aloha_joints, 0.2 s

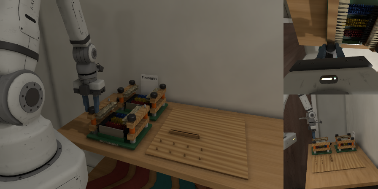R joints -30 22 138 0 20 2, 360 172 125, 1 0 -100, 47 -88 0, 31. Torso joints 535. Camera -41 -498 491, 66 65 -38, 69 -72 -2
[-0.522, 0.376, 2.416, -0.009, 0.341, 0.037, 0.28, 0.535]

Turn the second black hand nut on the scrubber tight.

[-0.522, 0.377, 2.413, 0.004, 0.349, 0.499, 0.00, 0.535]
